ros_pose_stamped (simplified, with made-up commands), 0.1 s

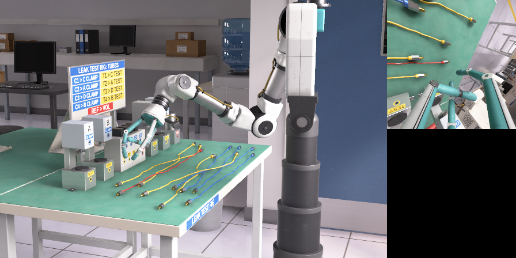R 550 53 115, 30 60 -74, 33 66 67, 50, tips 0 53 154, 17 10 200, -17 10 200. Base. Camera -22 1854 562, 20 -96 -18, -98 -20 0
pose: {position: {x: 0.5500, y: 0.0532, z: 0.1153}, orientation: {x: 0.214, y: 0.909, z: 0.350, w: 0.082}}
gripper: {position: 0.0497}
thumb: {thumb_x: 0.0000, thumb_y: 0.0531, thumb_z: 0.1542}
index: {index_x: 0.0174, index_y: 0.0105, index_z: 0.2000}
middle: {middle_x: -0.0174, middle_y: 0.0105, middle_z: 0.2000}
base: {forward: 0.0000, left: 0.0000, turn_left: 0.000}

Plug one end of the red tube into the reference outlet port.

pose: {position: {x: 0.5525, y: 0.0555, z: 0.1106}, orientation: {x: 0.214, y: 0.908, z: 0.350, w: 0.082}}
gripper: {position: 0.0487}
thumb: {thumb_x: 0.0000, thumb_y: 0.0531, thumb_z: 0.1541}
index: {index_x: 0.0180, index_y: 0.0109, index_z: 0.2004}
middle: {middle_x: -0.0180, middle_y: 0.0109, middle_z: 0.2004}
